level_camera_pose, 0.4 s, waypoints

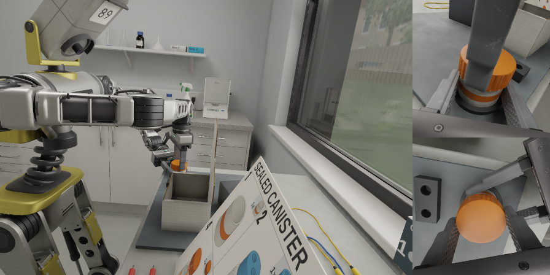R -72 356 884, 0 100 0, -38 0 92, 58. L -78 392 890, 58 25 -78, -80 0 -60, 52. Base. Camera 424, 2 27 96, 100 -8 0
R482589471500600500462500592058 L481598473558525422420500440052 B500500500

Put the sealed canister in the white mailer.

R482589471500600500527500596049 L481598473558525423420500440043
